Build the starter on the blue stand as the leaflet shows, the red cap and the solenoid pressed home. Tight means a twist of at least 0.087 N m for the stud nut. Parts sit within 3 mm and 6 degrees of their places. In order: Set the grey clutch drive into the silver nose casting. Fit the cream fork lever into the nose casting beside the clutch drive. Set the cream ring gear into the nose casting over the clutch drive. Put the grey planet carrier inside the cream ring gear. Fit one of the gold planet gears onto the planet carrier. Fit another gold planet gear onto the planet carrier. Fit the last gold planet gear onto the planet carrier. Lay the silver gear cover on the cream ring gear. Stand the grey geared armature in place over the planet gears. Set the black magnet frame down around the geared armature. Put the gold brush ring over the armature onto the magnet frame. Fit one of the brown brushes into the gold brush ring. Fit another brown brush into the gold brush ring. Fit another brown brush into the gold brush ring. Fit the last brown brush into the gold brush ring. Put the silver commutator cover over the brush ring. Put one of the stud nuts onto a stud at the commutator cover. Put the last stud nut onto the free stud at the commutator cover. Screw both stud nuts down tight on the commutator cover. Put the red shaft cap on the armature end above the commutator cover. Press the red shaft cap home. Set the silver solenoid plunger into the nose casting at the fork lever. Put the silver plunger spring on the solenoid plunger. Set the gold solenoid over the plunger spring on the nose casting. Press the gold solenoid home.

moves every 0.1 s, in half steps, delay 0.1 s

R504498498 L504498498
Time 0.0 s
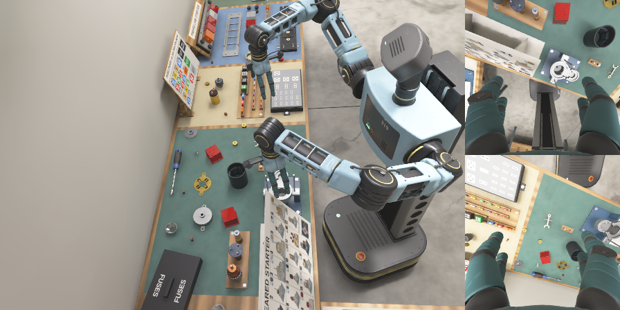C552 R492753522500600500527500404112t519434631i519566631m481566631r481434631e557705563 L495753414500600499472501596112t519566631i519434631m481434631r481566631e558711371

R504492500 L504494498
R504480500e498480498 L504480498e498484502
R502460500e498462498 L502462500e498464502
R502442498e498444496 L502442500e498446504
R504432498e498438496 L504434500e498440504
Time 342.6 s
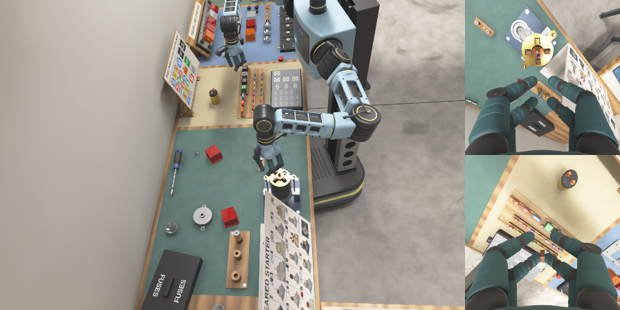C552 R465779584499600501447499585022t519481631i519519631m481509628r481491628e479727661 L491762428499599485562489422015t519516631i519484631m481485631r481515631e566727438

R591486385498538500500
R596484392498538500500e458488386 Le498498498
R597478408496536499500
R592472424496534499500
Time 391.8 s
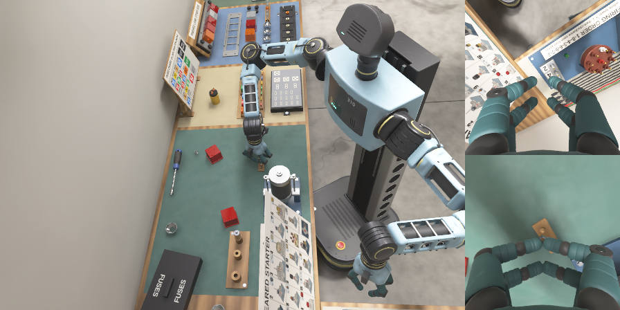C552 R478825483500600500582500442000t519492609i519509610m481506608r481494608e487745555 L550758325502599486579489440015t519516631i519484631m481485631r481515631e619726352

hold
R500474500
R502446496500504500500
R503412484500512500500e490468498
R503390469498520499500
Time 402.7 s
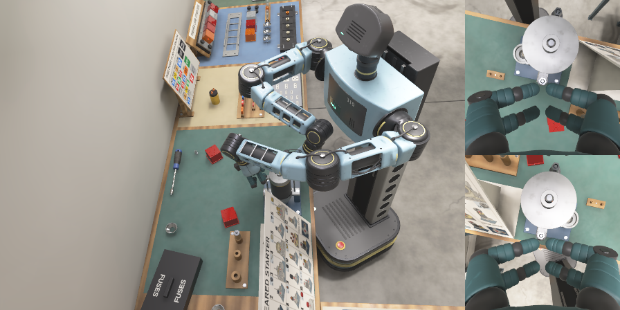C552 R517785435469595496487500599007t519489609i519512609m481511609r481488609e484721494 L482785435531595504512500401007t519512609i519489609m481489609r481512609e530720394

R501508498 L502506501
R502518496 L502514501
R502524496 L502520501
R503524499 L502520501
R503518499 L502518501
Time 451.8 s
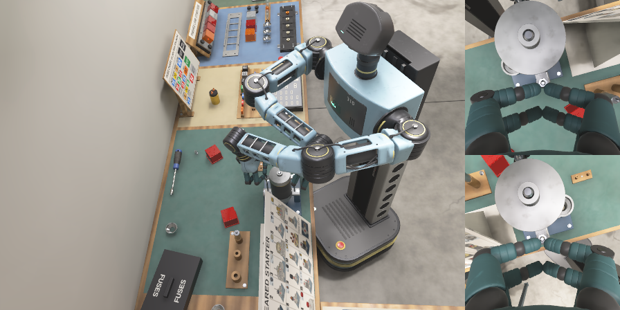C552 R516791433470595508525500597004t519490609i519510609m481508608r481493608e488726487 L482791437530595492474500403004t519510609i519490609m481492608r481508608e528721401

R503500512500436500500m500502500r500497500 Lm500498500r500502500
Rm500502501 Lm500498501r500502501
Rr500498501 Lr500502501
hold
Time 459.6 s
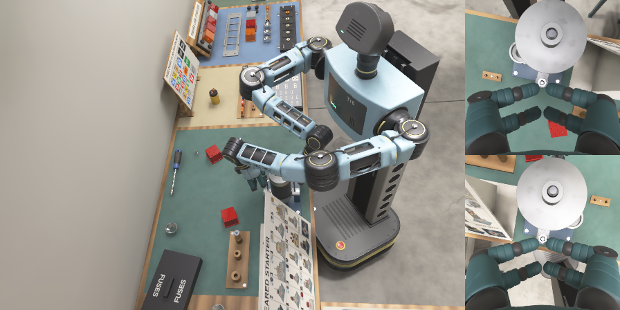C552 R517791434469595497489500599008t519488609i519512610m481509608r481491608e485723492 L482791435531595504511500401007t519512609i519488609m481490608r481510608e530722395

Rm500502501r500498501 Lr500501501
hold
R500500504500474500500t500505499i500494499m500495500r500505500 L503500497500476500500t500495500i500505500m500505500r500495500
R498500514500428500500m500495500r500505500 L508498488498428499500r500495500
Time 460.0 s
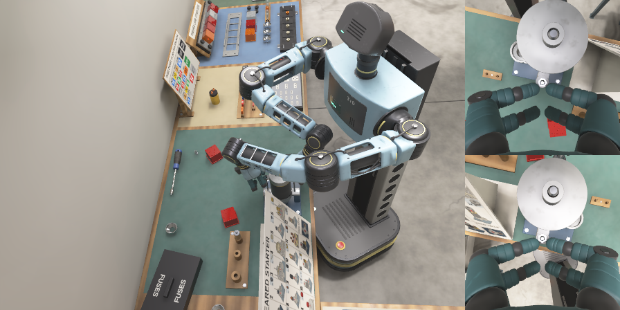C552 R517791434469595496487500599007t519489609i519512610m481511609r481489609e485722492 L482791435530595504513500401007t519511609i519489609m481489609r481511609e530722395

R499500513500436500500t500505500m500495500r500505500 L507498490498436499500t500495500i500505500
R502500501498500499500t500500499i500499500m500500499r500500499 L502498501500500500500t500499500i500501500m500501500r500500499
R504500486501578498500t500502498i500496497m500498498r500502498e519512458 L499500517500580500500t500498498i500504497m500502498r500498498
R504500478501630498500t500503497i500494495m500496496r500504496 L501500527500632500500t500496496i500507494m500505496r500495496
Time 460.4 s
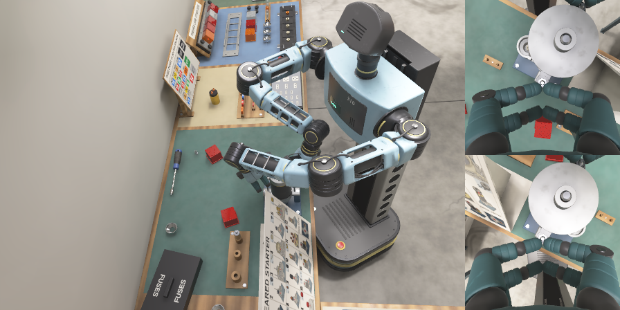C552 R516791435471595490468500595001t519492609i519509610m481507609r481493609e483721497 L482790434529595510532500405001t519508610i519491610m481493609r481507609e531722391

R499500473500652500500t500503498i500496497m500497497r500503497 L506500529500652500500t500495495i500508493m500507495r500493495
R495500473500658500500i500495497m500497498r500503498 L511500529500658500500m500506495
R493500477499634502500t500504498m500496498r500504498 L513498524500634500500
R495500487500588500500i500494496r500504497 L510498516500590500500i500508494m500505496
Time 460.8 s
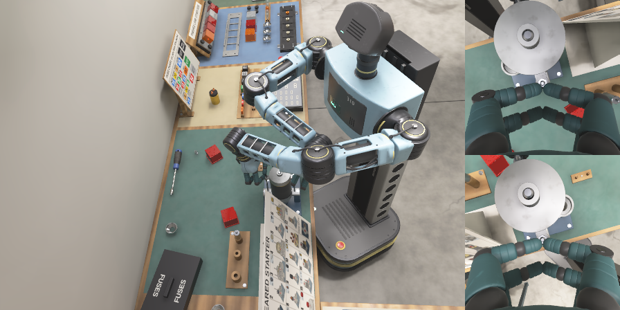C552 R516791432473595514545500589000t519492609i519509609m481506608r481494608e488725487 L482791438527595486455500411001t519509609i519492609m481494608r481506608e528722401

Rt500504497m500495497r500505497
R503500499500514500500t500505497i500492495r500506496
Rt500505496i500492494m500494496
hold
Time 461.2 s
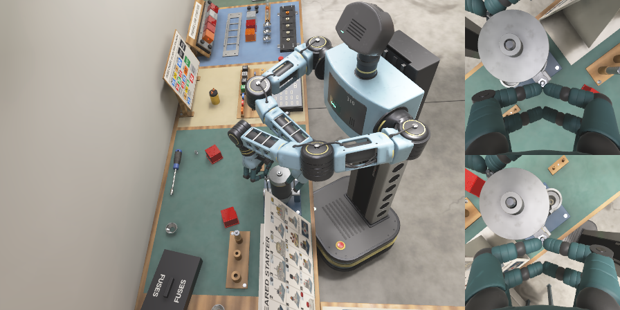C552 R515791431478595521568499573000t519492609i519508609m481506608r481494608e490727484 L483791439523595479432500427001t519509609i519492609m481495607r481506608e528721403

R504500500500492500500t500504497i500494496m500495497r500504497 L501498498500492500500t500496497i500506496m500504497r500496497
R507500508500450500500t500501499i500498499m500499499r500501499 L497498492500452500500t500499499i500502499m500501499r500498499
R513500515499404502500t500499500i500501500m500501500r500499500 L494498484500404500500t500501500i500499500m500499500r500501500
R511500523499364502500t500496500i500504500m500504500r500497500 L493498477498366499500t500503500i500497500m500497500r500503500
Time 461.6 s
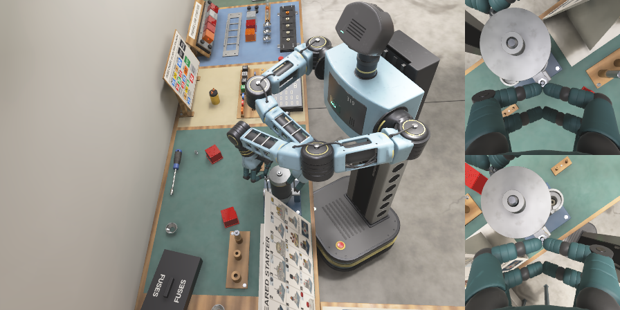C552 R516791431476595519560499580000t519492609i519508609m481506608r481494608e490727484 L483791439525595482441500420001t519508609i519492609m481494608r481506608e528721403

R510500527499356502500t500497500m500503500 L495500473498356499500
R505500522500390500500i500502500m500503500r500497500 L497500479499390497500m500497500r500503500
Lr500503501
Rm500502501r500498501 L502498496m500498501
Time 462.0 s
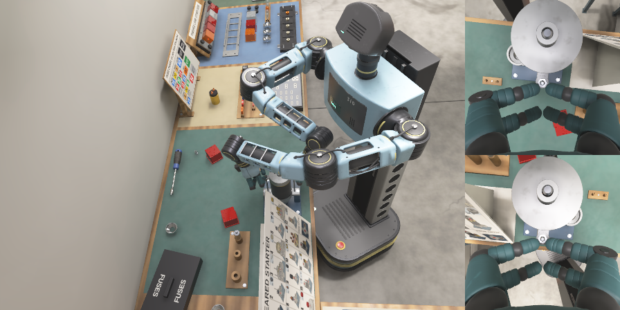C552 R517791434469595498494500600007t519489609i519512609m481509608r481491608e486723491 L482791435531595501506500400006t519511609i519489609m481491608r481509608e529723397

R503500503500492500500r500498501 Lm500498501
hold
hold
hold
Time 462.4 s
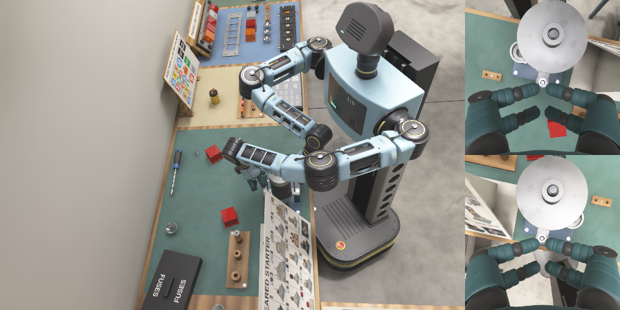C552 R517791435470595496487500599006t519489609i519511609m481511609r481489609e485722493 L482791435531595504512500401007t519511609i519489609m481489609r481511609e530723396

R498498508500452500500t500505500i500495500m500495500r500505500 L506500492499450502500t500495500i500505500m500505500r500495500
R498498514502420501500 L508500486499418502500
R501498507502460501500t500505500i500495500m500495500 L506498492501458503500t500495500i500505500
R505498494502538501500t500501500i500499500m500499500r500501500 L503498508502538501500t500500499i500501500m500501500r500499500
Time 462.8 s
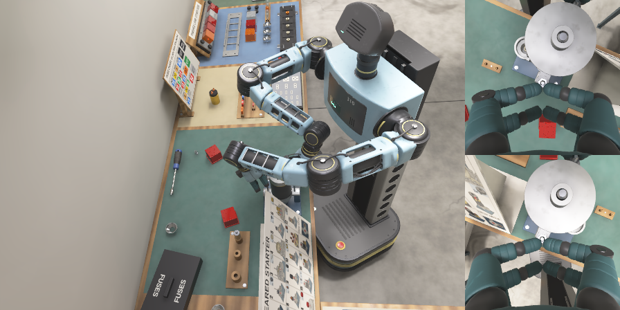C552 R516791436471595489464500593001t519492609i519509609m481507609r481492609e483721496 L482791434528595511536500407001t519508610i519492610m481492609r481507609e531723392

R505500480500610500500t500502498i500496497m500498498r500502498 L501500522500610500500t500498498i500504497m500502498r500498498
R501500474500644500500t500503497i500494495m500496496r500504496 L504500530500644500500t500496496i500507494m500505496r500495496
R495500472500658500500 L508500530499656502500t500495496i500508493m500507494r500493494
R492500474499652502500t500505497i500492495m500494497r500506497 L513500528499652502500m500506495r500494495
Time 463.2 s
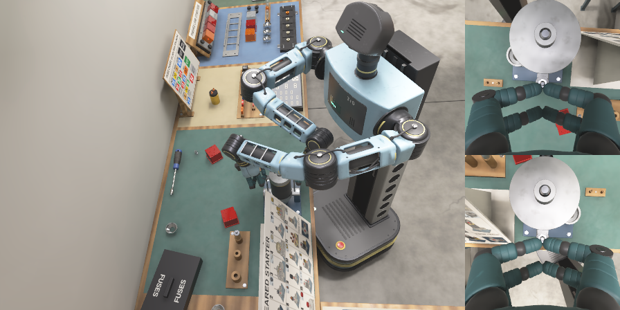C552 R517791433470595505515499599001t519492609i519509609m481506608r481493608e486723490 L482790436530595496486500401001t519508609i519492609m481494608r481506608e529723397

R493500481499612502500t500505497m500494497r500506497 L512500521499614502500m500505496r500495496
R498500490499564502500t500506496i500491494m500494496r500506496 L509500513498568499500i500508494
hold
R503500499
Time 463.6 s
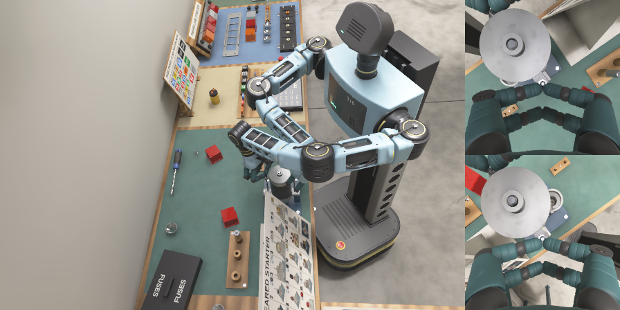C552 R515791431477595521567500574000t519492609i519508609m481505608r481494608e490727484 L483791439523595479434500425000t519508609i519492609m481494607r481506607e528721402

hold
hold
R507500508500450500500t500503498i500495497m500497498r500503498 L497500492500452500500t500497498i500504497m500503498r500497498
R512500517500402500500t500499500i500499500m500500501r500500501 L493500486500404500500t500499500i500499500m500499500r500499500
